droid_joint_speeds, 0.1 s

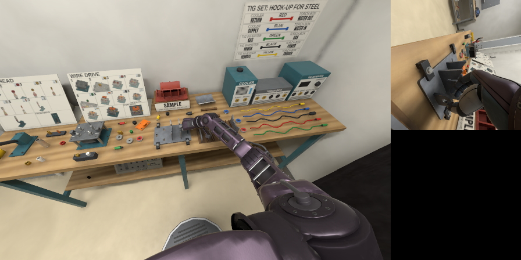R joints 35 29 -33 73 66 -46 -84, 613 -146 58, 59 -7 -80, 17 99 3, 16, tips 12 25 104, 20 54 106, 5 54 105, -9 34 53, -18 33 49. Torso joints 780. Base. Head -19 50. Camera 124 -27 637, 61 -21 -77, -33 -94 0

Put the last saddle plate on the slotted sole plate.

[0.10, 0.25, 0.08, 0.49, -0.07, -0.28, 0.38, 0.79, 0.000, 0.000, 0.000, 0.000, 0.000, 0.000, 0.000, 0.000, 0.000, 0.000, 0.000, 0.000, 0.000, 0.000, 0.000, 0.000, 0.000, 0.000, 0.00, 0.00, 0.00]
